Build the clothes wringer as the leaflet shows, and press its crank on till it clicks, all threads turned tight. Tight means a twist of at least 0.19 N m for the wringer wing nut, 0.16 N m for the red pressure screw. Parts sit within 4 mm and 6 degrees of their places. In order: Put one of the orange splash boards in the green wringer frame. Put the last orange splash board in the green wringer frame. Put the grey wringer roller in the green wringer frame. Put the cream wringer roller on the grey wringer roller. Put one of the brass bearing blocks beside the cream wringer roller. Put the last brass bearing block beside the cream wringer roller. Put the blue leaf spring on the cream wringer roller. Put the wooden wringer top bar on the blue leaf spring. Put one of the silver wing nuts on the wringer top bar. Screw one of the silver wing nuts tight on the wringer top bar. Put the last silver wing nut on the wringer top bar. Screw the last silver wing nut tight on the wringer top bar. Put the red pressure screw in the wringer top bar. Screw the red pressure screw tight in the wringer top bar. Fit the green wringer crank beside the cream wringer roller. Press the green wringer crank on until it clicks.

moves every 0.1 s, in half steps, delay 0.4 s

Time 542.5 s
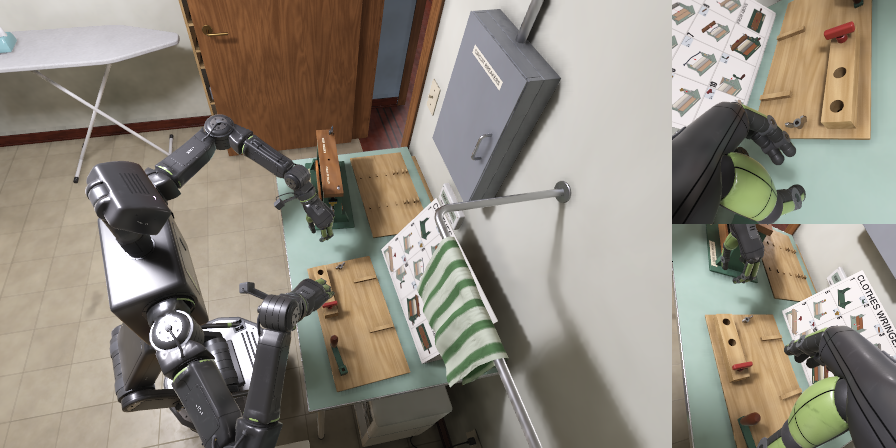C555 R490735349500600500551500586096t515488623i521606624m504606625r487607622l472604602e463722263 L498781432498600500428499570028t515475624i523432625m506432625r490460566l479461560e417719493

L521524481
L506508496499502497500
hold
L497500503501500498500
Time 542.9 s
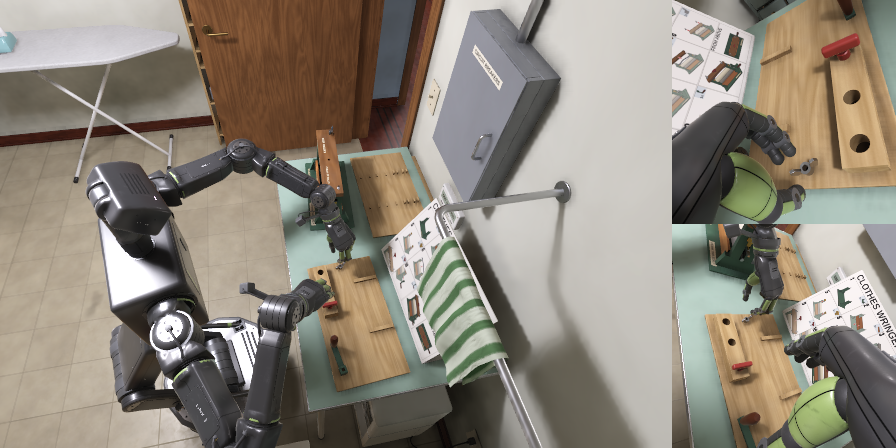C555 R490735349500600500551500586096t515488623i521606624m504606625r487607622l472604602e463722263 L513789418498600499442499581028t515475624i523432625m506432625r490460566l479461560e435729476

hold
hold
hold
hold
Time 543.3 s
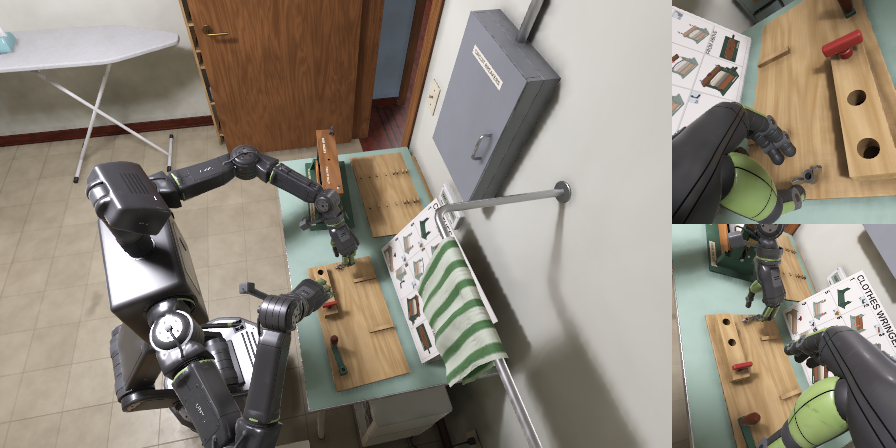C555 R490735349500600500551500586096t515488623i521606624m504606625r487607622l472604602e463722263 L515791416499600499443500582028t515475624i523432625m506432625r490460566l479461560e438732472

L497500503
hold
hold
L497500501
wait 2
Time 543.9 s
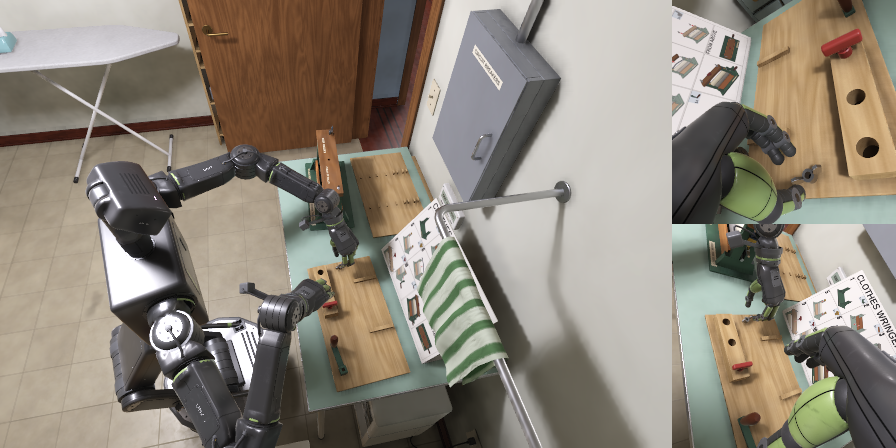C555 R490735349500600500551500586096t515488623i521606624m504606625r487607622l472604602e463722263 L515791416500600500443500582028t515475624i523432625m506432625r490460566l479461560e437732472

L499524497e505506493
L498548495e504520491
L498554495e499528493
L498544499e501524494
L497524501
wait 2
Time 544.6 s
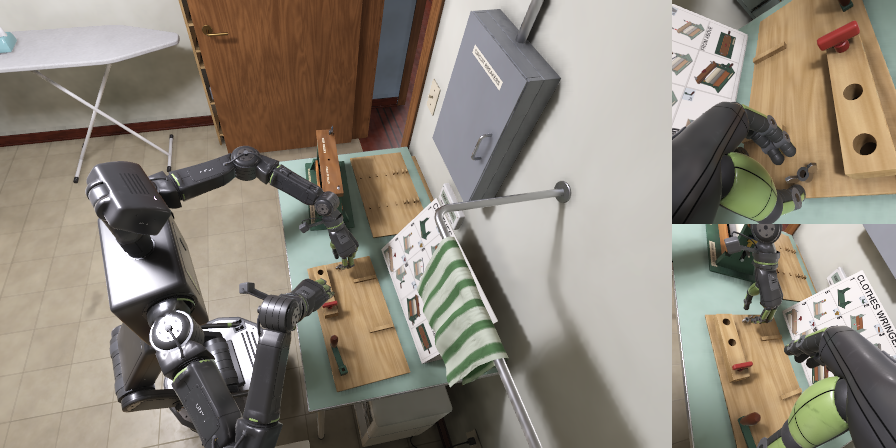C555 R490735349500600500551500586096t515488623i521606624m504606625r487607622l472604602e463722263 L515796416500600500443500582028t515475624i523432625m506432625r490460566l479461560e438733472

Lt500495500i500504501m500505500
hold
Lt500495500i500505500m500506500
Lt500495500i500507500m500506500
Lt500496500i500507500m500506500
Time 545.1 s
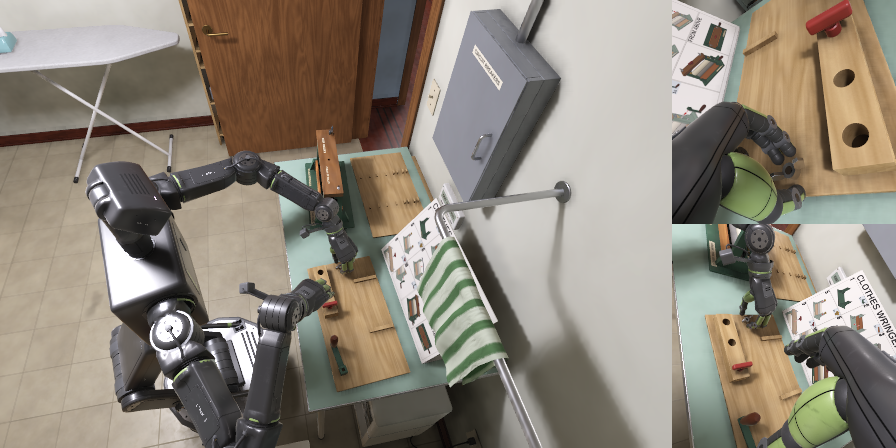C555 R490735349500600500551500586096t515488623i521606624m504606625r487607622l472604602e463722263 L515801416500600500443500582028t515475624i523432625m506432625r490460566l479461560e438737471

Lt500495500i500506500m500506500
Lt500498500i500507500m500506500
Lt500496499i500503499m500502499l500500499
Lt501489496i499505497m500504497r500499498l500500498
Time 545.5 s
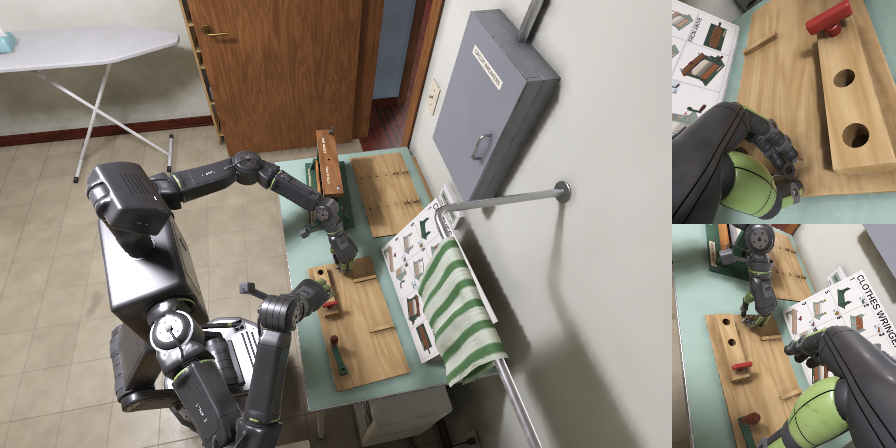C555 R490735349500600500551500586096t515488623i521606624m504606625r487607622l472604602e463722263 L515801416500600500443500582016t515469624i523438626m506439626r490460566l479461560e438737471

Lt502481494i498507497m500506496r500500497l501500497
Lt502482494i498508497r500500497
Lt502483494i498510496m499508496r500500497l501499497
Li498511496r500500497
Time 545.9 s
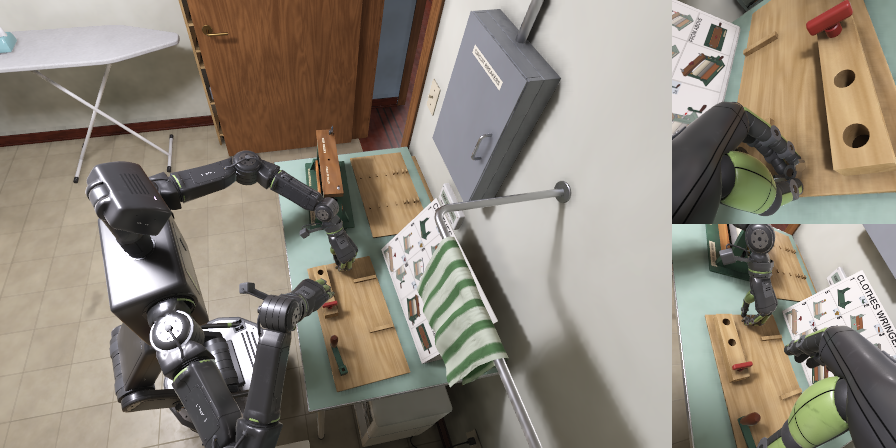C555 R490735349500600500551500586096t515488623i521606624m504606625r487607622l472604602e463722263 L515801416500600500443500582010t515468625i524444627m506444626r490460566l479461560e438737471

Lr500500497l500500498
Lm500507497r500500497l500500498
L498498499
L498480499t500484495r500499497l500499498
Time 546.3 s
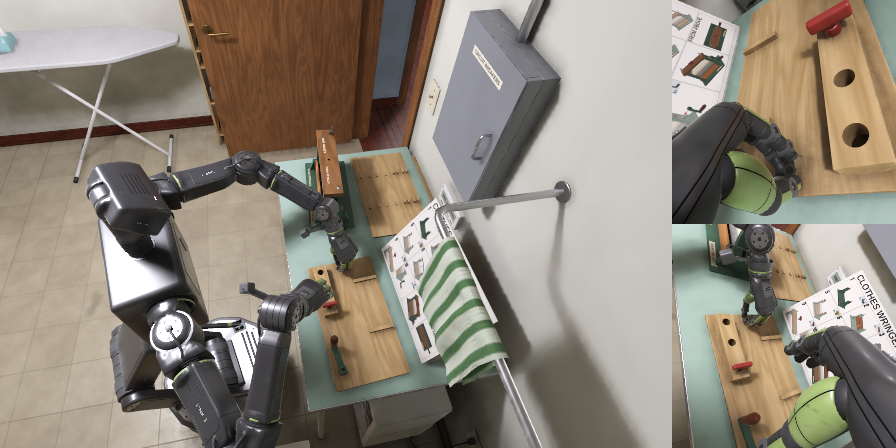C555 R490735349500600500551500586096t515488623i521606624m504606625r487607622l472604602e463722263 L515801416500600500443500582007t516465624i524442626m506444625r490460563l479461557e438737471

L497456501
L497434507498496499500
L497420516498490499500r499499499l500499498e489446521
L496414540500478500500
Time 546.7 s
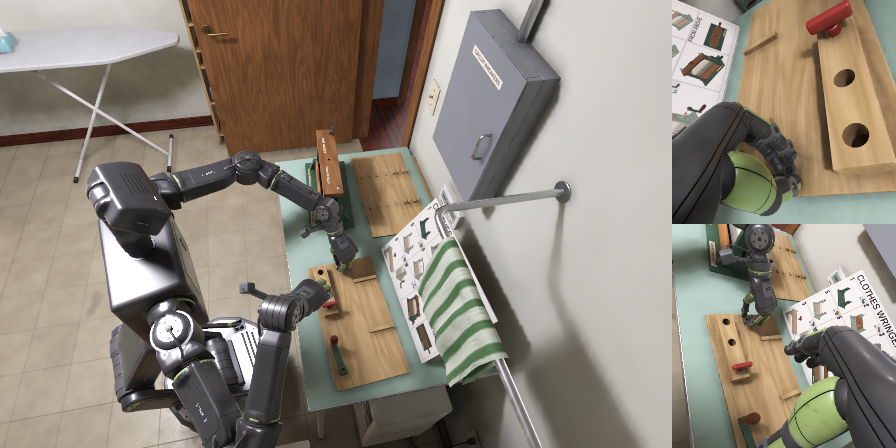C555 R490735349500600500551500586096t515488623i521606624m504606625r487607622l472604602e463722263 L515801416500600500443500582006t516465624i524442626m506444625r491460559l479460554e438737471

L495412563500464500500
L495414578499454502500t501484494r500498499
L494416580499452502500
L493416582500452500500e458428528
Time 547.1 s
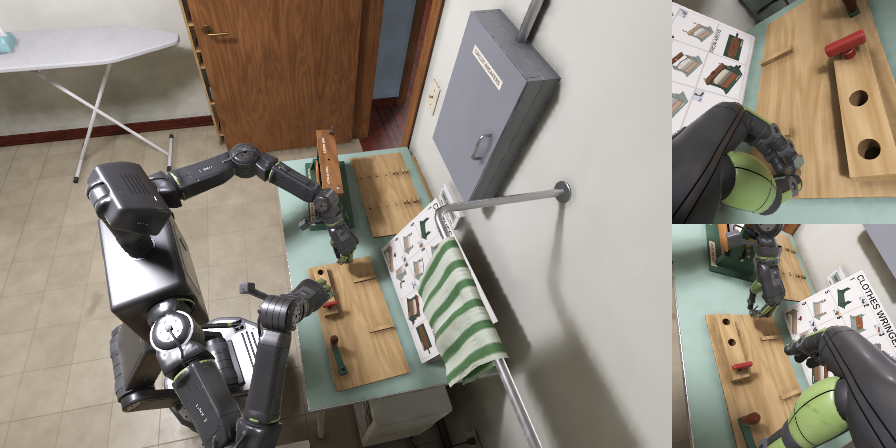C555 R490735349500600500551500586096t515488623i521606624m504606625r487607622l472604602e463722263 L515788417500600499440501580006t516465624i524443626m506444625r490459557l479459552e437729474

L494414585500450500500e458430521
L495416583500450500500
L495420583500452500500
L493432582500452500500
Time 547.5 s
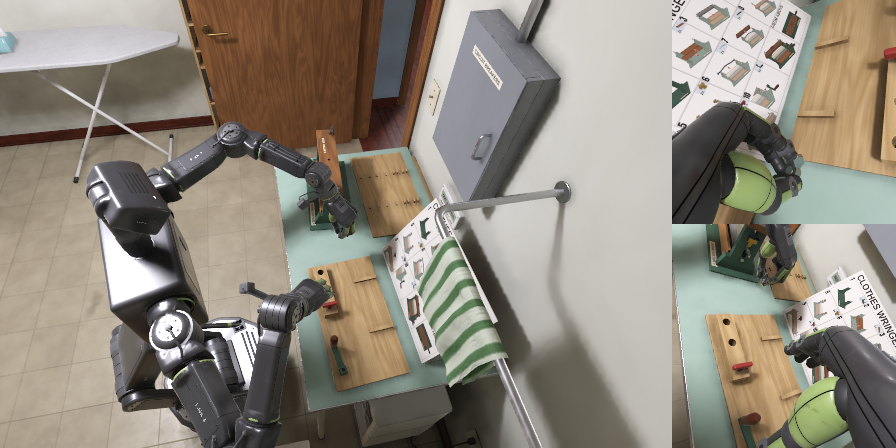C555 R490735349500600500551500586096t515488623i521606624m504606625r487607622l472604602e463721263 L514770432500600499419500558006t516465624i524443626m506444625r490457556l478458551e429715482

L495448578502452501500
L495478568502460501500e483472499
L497502553500470500500
L497510532500482500500
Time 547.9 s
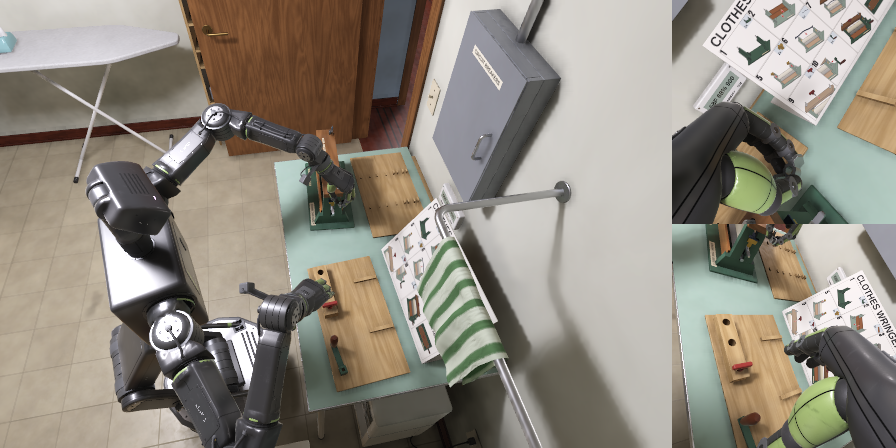C555 R490735349500600500551500586096t515488623i521606624m504606625r487607622l472604602e463722263 L514751451500600499403500525006t516465624i524443626m506444625r490457556l478458551e420702487

hold
hold
hold
hold
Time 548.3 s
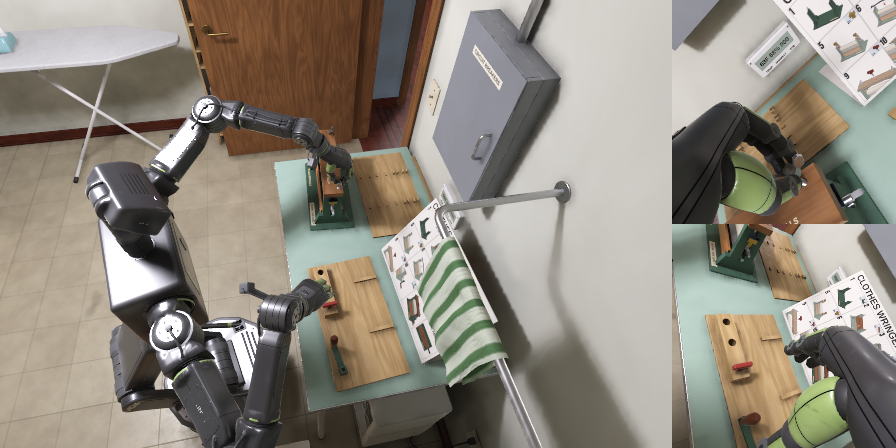C555 R490735349500600500551500586096t515488623i521606624m504606625r487607622l472604602e463722263 L513745465500600500400500495006t516465624i524443626m506444625r490457556l478458551e416697487

hold
L496502498
L497502497
hold
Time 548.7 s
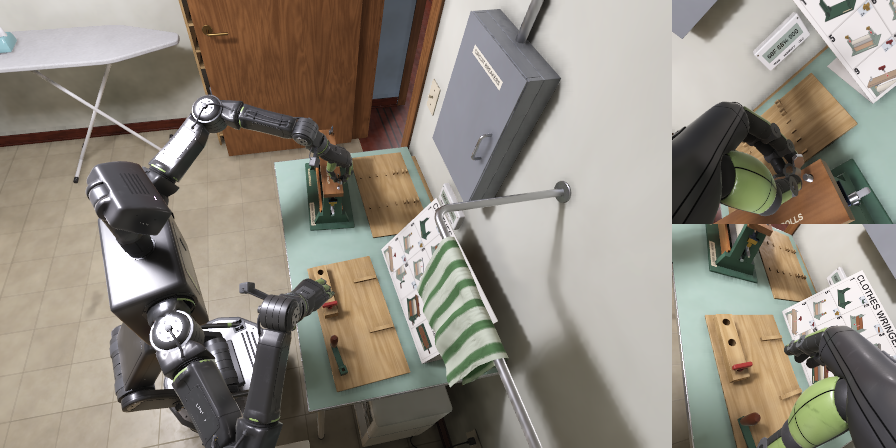C555 R490735349500600500551500586096t515488623i521606624m504606625r487607622l472604602e463722263 L513746467500600500400500492006t516465624i524443626m506444625r490457556l478458551e415697487

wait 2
L496516500499500497500
L495530502495500496500
L494526504
hold
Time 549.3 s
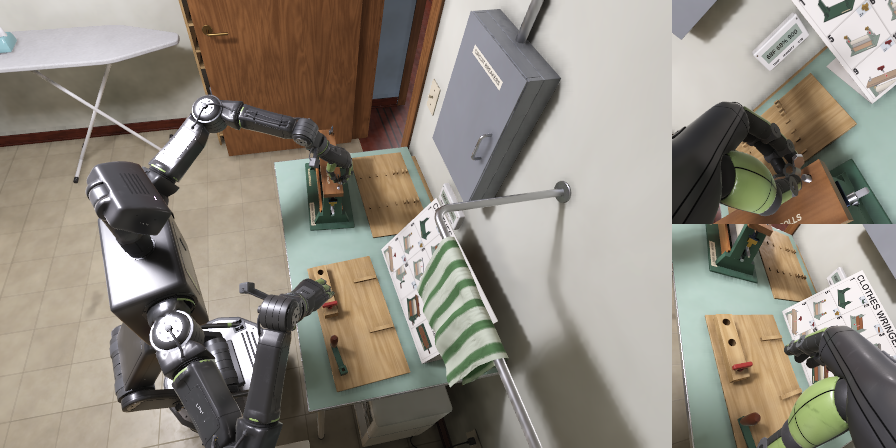C555 R490735349500600500551500586096t515488623i521606624m504606625r487607622l472604602e463722263 L513746466500600500400500492006t516465624i524443626m506444625r490457556l478458551e415697487

hold
hold
L499506497
L499512497
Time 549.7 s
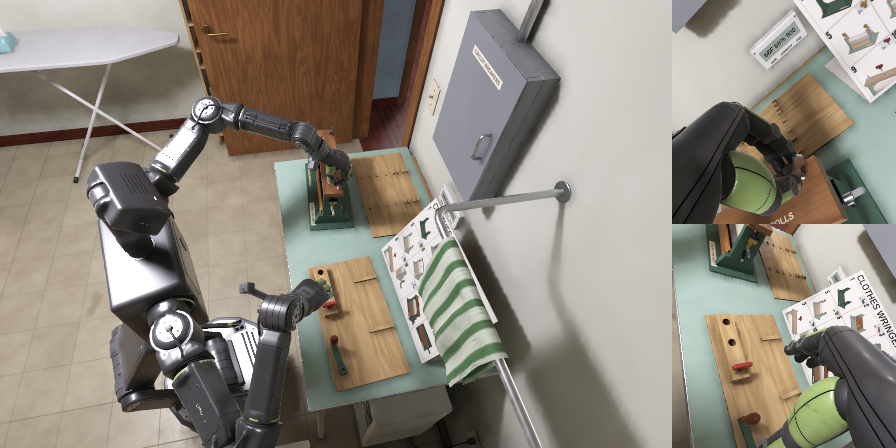C555 R490735349500600500551500586096t515488623i521606624m504606625r487607622l472604602e463722263 L513750467502600498400501492006t516465624i524443626m506444625r490457556l478458551e414699489

L498514499
L497512501
L498508499
L498504499
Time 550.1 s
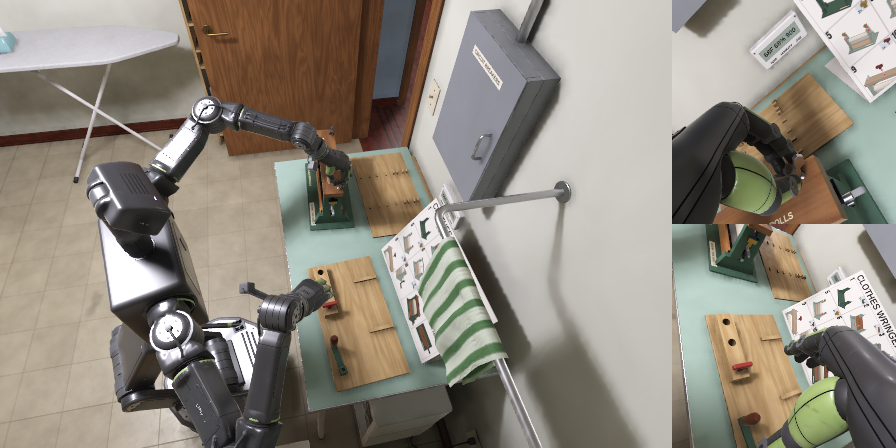C555 R490735349500600500551500586096t515488623i521606624m504606625r487607622l472604602e463722263 L513750466502600498400501492006t516465624i524443626m506444625r490457556l478458551e415699489

Lt500484494m500506497
hold
L498502499501506498500
L498502499501534498500
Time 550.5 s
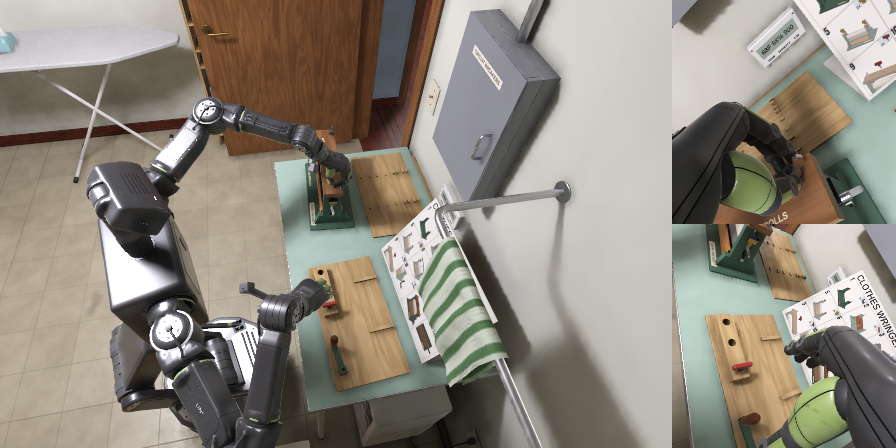C555 R490735349500600500551500586096t515488623i521606624m504606625r487607622l472604602e463722263 L513753466502600498400501492006t516465624i524443626m506444625r490457556l478458551e415700489

L498504499500564500500e506560518
L498504499499580502500t500486495m499505498e519586510
L498504499500586500500t500489497i498507498m500504499e538580492
L498504499500566500500t500495499i499503499m500502500
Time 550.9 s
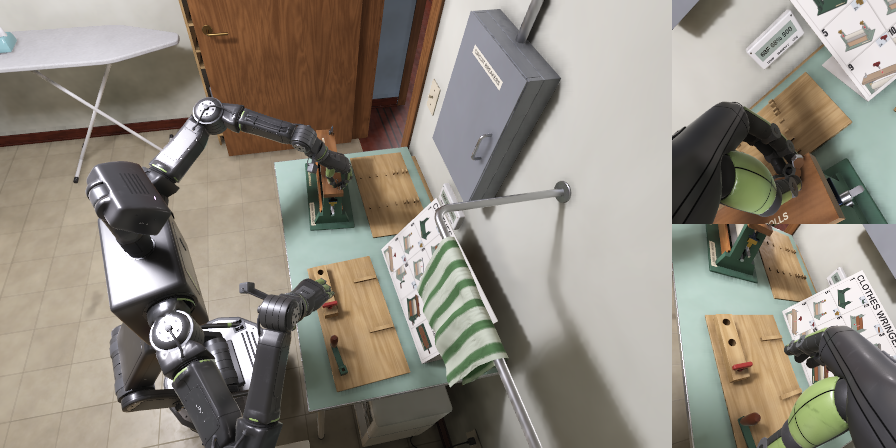C555 R490735349500600500551500586096t515488623i521606624m504606625r487607622l472604602e463722263 L513753466502600498400502497006t515465624i524443626m507444625r490457556l478458551e415700490

L498504499500532500500t501500500i500499500m501500500
Lt500502500i500498500m500497500
Lt500503500i500496500m500495500
Lt500511499i501487499m500487499r500502502l500501502
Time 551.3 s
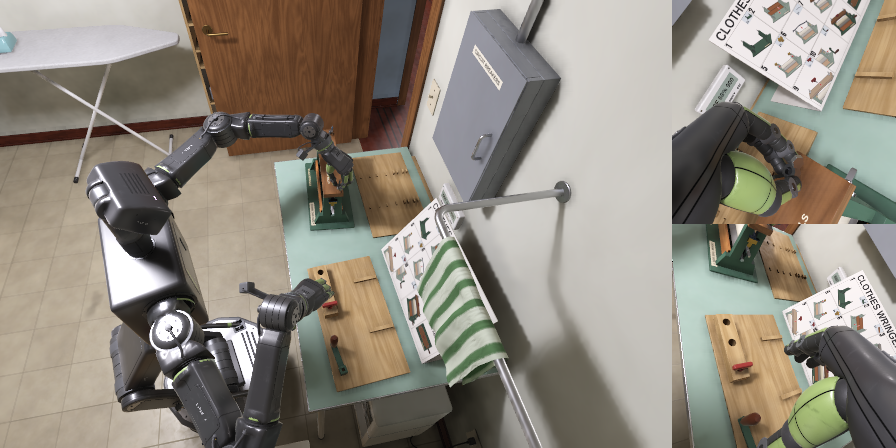C555 R490735349500600500551500586096t515488623i521606624m504606625r487607622l472604602e463722263 L513753466501600496414502552007t515466624i524443626m506444625r490457556l478458551e419715491

Lt500513499i500484499m500484499r500501504l500501503
Lt500509500i500488500m500489500r500503504l501502506
Li500496500r500501505l500500504
Lr500500504l500500502
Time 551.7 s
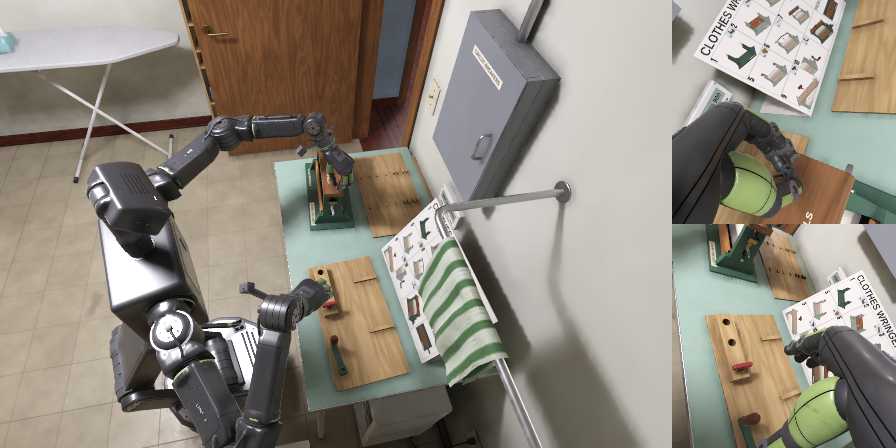C555 R490735349500600500551500586096t515488623i521606624m504606625r487607622l472604602e463722263 L513753466500600497419502558014t515469624i524440626m507440625r490457556l478459551e421717489

Lr500500504l500500502
Lr500500502
Lr500500502
Lr500500502l500500501
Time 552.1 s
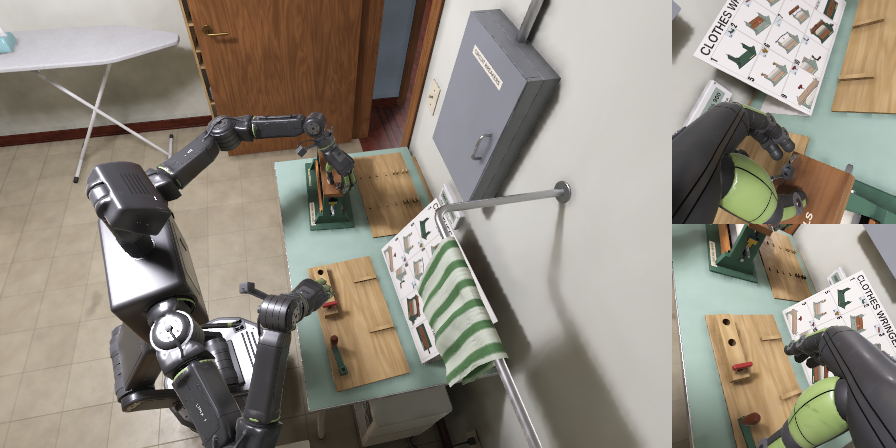C555 R490735349500600500551500586096t515488623i521606624m504606625r487607622l472604602e463722263 L513753466500600497419502558038t515480624i524426625m507426625r490460562l478460556e421717489

hold
Ll501500501
L506496501
L520488504
L530488502l500501501
L531494498
L528500490
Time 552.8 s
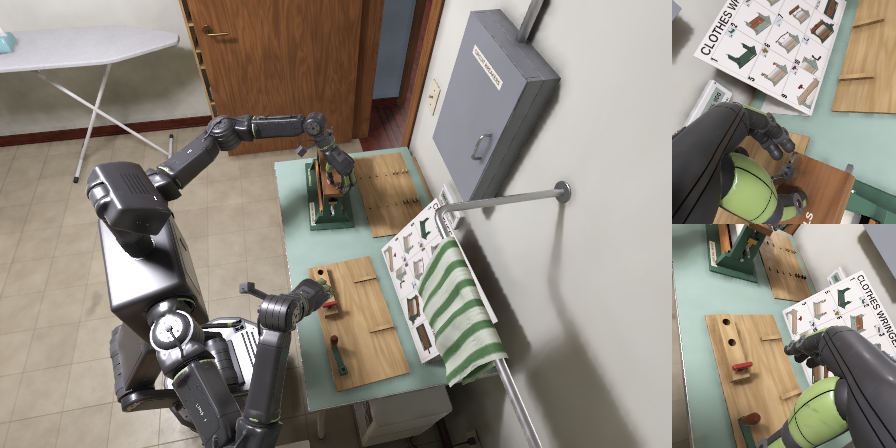C555 R490735349500600500551500586096t515488623i521606624m504606625r487607622l472604602e463722263 L513753466500600497419502558038t515480624i524427625m507426625r490460566l478460558e421717489

L522502483
L514502478
L505502472t500497500
L494502469
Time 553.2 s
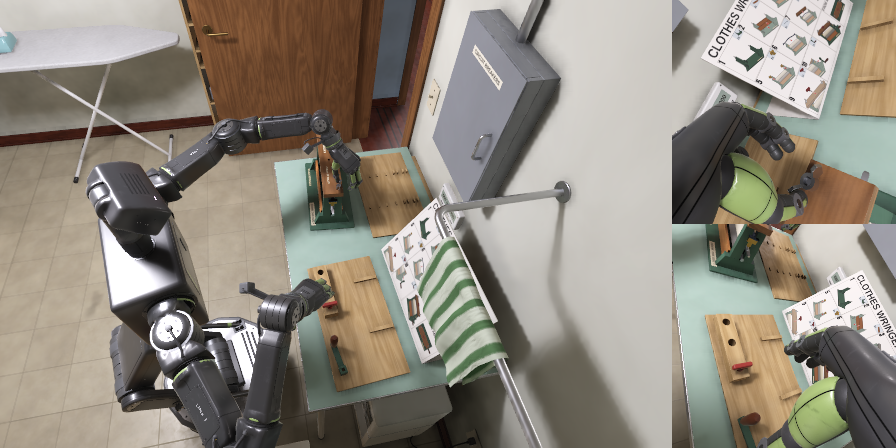C555 R490735349500600500551500586096t515488623i521606624m504606625r487607622l472604602e463722263 L519751466500600496419502558039t515481624i524427625m507426625r490460566l479461560e427716484

L481502472t502497500
L472500484
L468500493
L469502506
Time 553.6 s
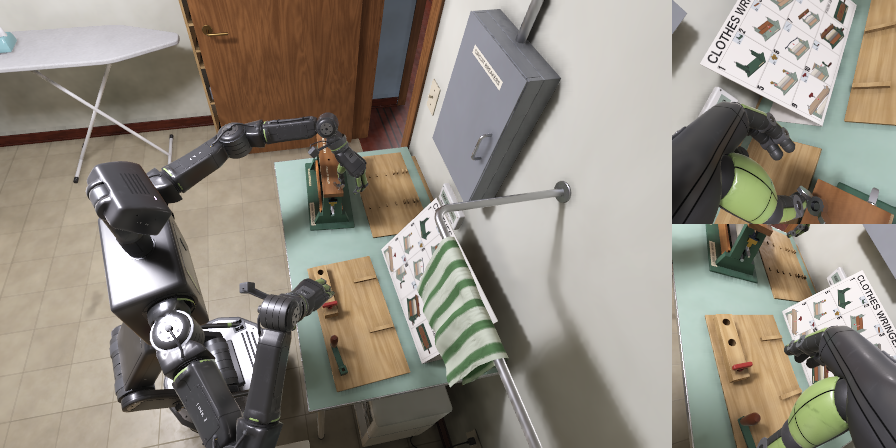C555 R490735349500600500551500586096t515488623i521606624m504606625r487607622l472604602e463722263 L523751462500600497419502558040t514481624i524427625m507426625r490460566l479461560e431716480

L471502516t502501500
L480502526t502502500e478496517
L489502530t501503500
L503502529t500504500
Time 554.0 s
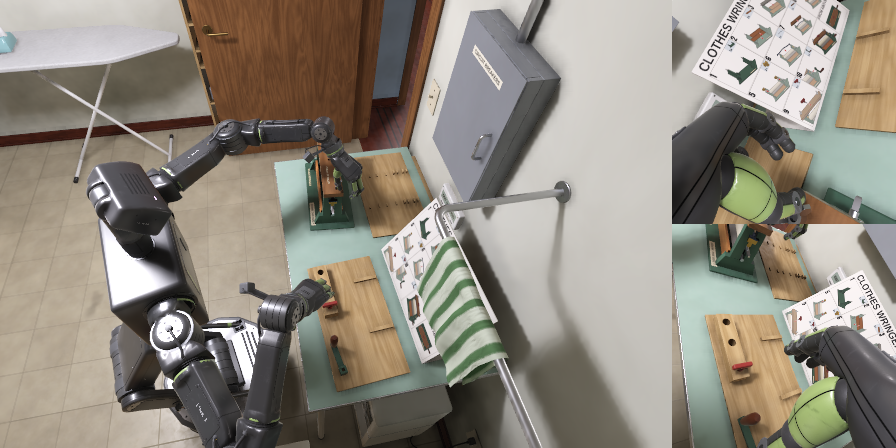C555 R490735349500600500551500586096t515488623i521606624m504606625r487607622l472604602e463722263 L518751458500600497419502558035t514477624i524427625m507426625r490460566l479461560e427716485

L513502525t498503500
L521502518t498503500
L525502508t497502500
L526500496t497500500
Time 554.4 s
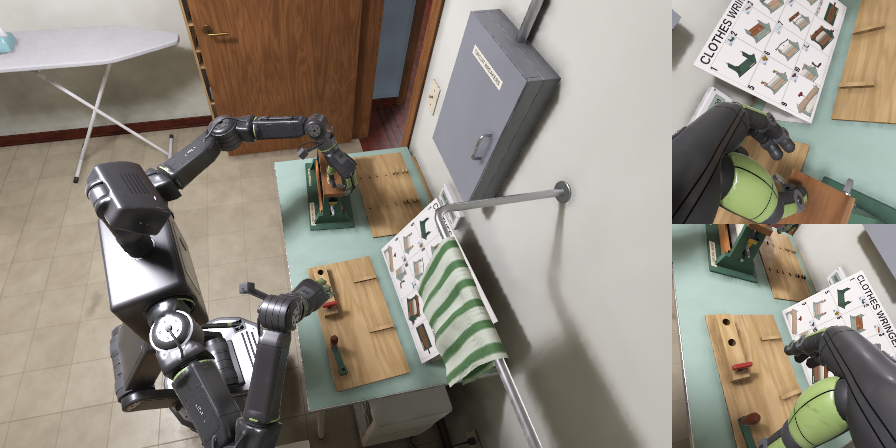C555 R490735349500600500551500586096t515488623i521606624m504606625r487607622l472604602e463722263 L514751462500600497419502558035t517477624i524427625m507426625r490460566l479461560e423716488

L524500484
L516500477t498497500
L506500470
L494500469t500496500
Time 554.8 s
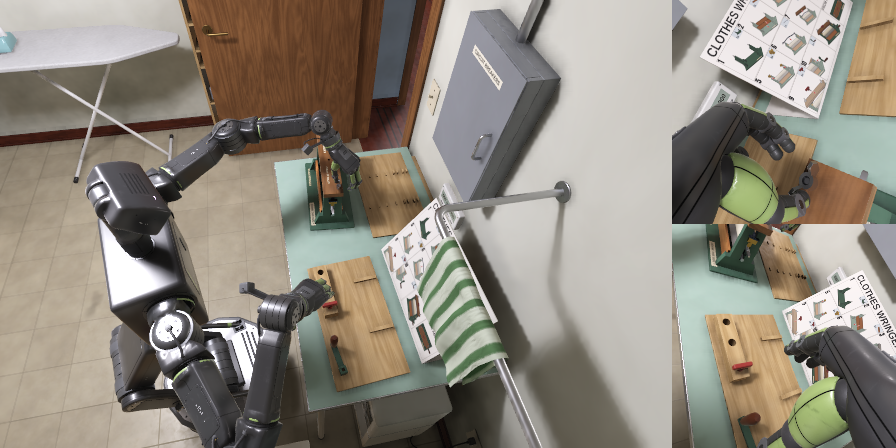C555 R490735349500600500551500586096t515488623i521606624m504606625r487607622l472604602e463722263 L518751466500600497419502558040t517482624i524427625m507426625r490460566l479461560e427716484

L483502473t501496500
L476502481t503497500
L469502491t504497500
L468502504t504499500
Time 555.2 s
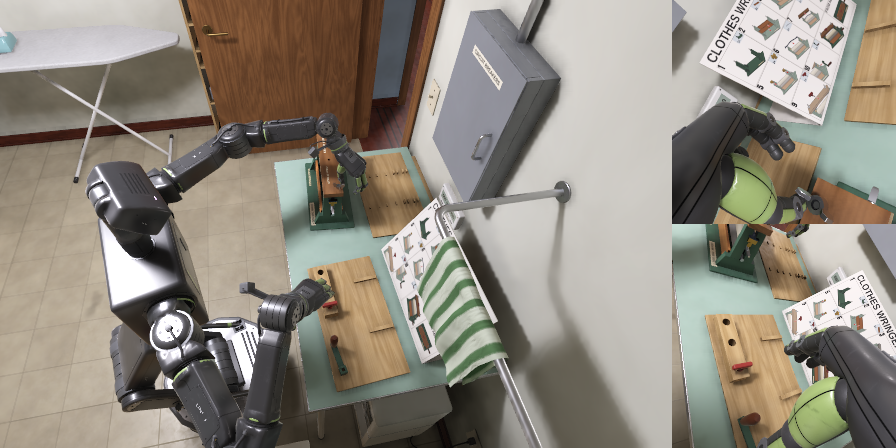C555 R490735349500600500551500586096t515488623i521606624m504606625r487607622l472604602e463722263 L523751463500600497419502558041t513483624i524427625m507426625r490460566l479461560e431716480

L470502515t503501500e470494524
L479502524t502503500
L487500529
L500502530t500504500
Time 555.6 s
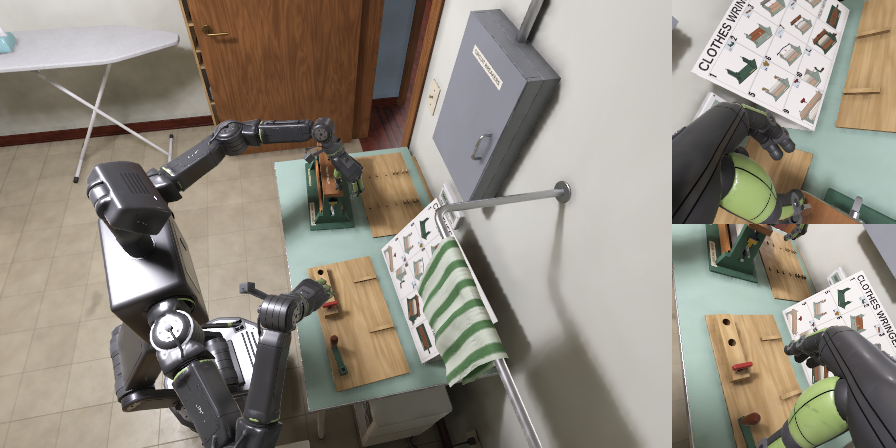C555 R490735349500600500551500586096t515488623i521606624m504606625r487607622l472604602e463722263 L519751458500600497419502558036t512478624i524427625m507426625r490460566l479461560e427716484

L512502529t499503501
L521502518t498503501
L525502507
L528502497
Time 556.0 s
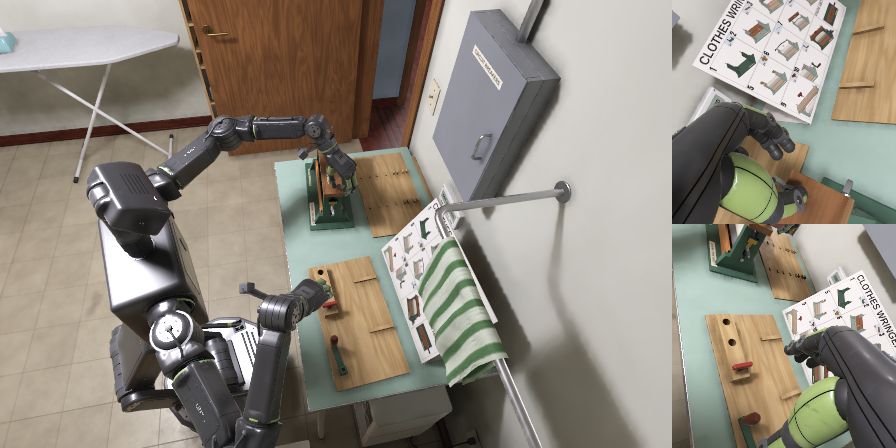C555 R490735349500600500551500586096t515488623i521606624m504606625r487607622l472604602e463722263 L514751462500600497419502558036t517477624i524427625m507426625r490460566l479461560e423716488

L524500489t497499499
L518500479t497498499
L508500471t498496499
L496500468
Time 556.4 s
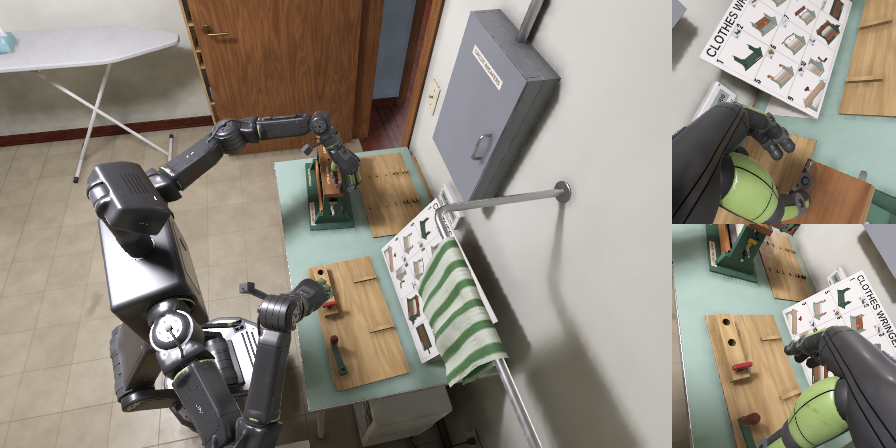C555 R490735349500600500551500586096t515488623i521606624m504606625r487607622l472604602e463722263 L518751466500600497419502558040t517482625i524427625m507426625r490460566l479461560e427716485

L484502471t501495500
L476502481t503496500
L470502489t504497500
L470500500t504499500
